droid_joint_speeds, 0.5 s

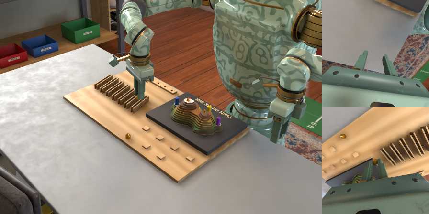R joints 94 23 -83 88 -137 115 35, 551 -91 103, 0 -1 -100, -16 -99 1, 15. L joints 115 81 -100 129 127 -109 2, 397 355 144, 0 0 -100, -98 -18 0, 44. Torso joints 220. Base. Camera 1154 757 755, -53 -64 -56, -78 62 3

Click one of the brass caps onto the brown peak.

[0.06, -0.55, 0.01, 0.13, -0.05, 0.18, 0.58, 1.00, 0.00, 0.00, 0.00, 0.00, 0.00, 0.00, 0.00, 0.60, 0.000, 0.000, 0.000, 0.000]
